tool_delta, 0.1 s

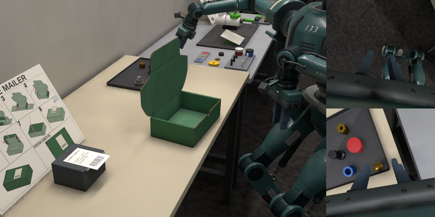R 74 651 1904, -36 92 17, 51 3 86, 50. L 354 609 1075, -1 100 -1, -25 0 97, 34. Base. Camera 752, 0 46 89, 100 1 0

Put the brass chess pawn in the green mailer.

R482483534503498490495 L500500500 B500500500
